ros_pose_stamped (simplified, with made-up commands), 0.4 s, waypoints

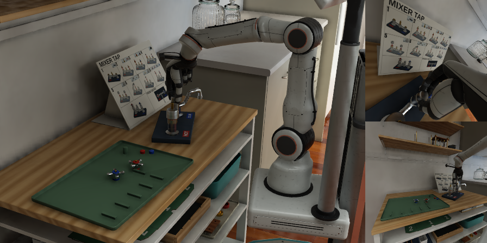R 527 -252 141, 0 1 -100, 50 -86 -1, 21, tips 21 43 177, 34 87 179, 9 84 178, -14 60 80, -31 60 72. Base. Camera 106 1601 857, 19 -90 -40, -98 -21 1
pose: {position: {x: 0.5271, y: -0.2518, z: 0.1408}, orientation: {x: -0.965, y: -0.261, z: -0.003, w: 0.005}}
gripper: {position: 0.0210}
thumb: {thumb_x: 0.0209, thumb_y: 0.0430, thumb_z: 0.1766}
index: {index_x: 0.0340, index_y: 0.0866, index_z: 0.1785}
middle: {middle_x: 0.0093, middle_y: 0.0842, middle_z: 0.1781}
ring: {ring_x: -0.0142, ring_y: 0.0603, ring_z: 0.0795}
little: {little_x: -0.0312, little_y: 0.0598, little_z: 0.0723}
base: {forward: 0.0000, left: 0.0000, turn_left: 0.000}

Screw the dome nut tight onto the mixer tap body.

pose: {position: {x: 0.5271, y: -0.2505, z: 0.1412}, orientation: {x: -0.999, y: 0.038, z: 0.000, w: 0.001}}
gripper: {position: 0.0065}
thumb: {thumb_x: 0.0227, thumb_y: 0.0594, thumb_z: 0.1723}
index: {index_x: 0.0325, index_y: 0.0779, index_z: 0.1754}
middle: {middle_x: 0.0087, middle_y: 0.0748, middle_z: 0.1740}
ring: {ring_x: -0.0144, ring_y: 0.0607, ring_z: 0.0791}
little: {little_x: -0.0306, little_y: 0.0598, little_z: 0.0725}
base: {forward: 0.0000, left: 0.0001, turn_left: 0.000}
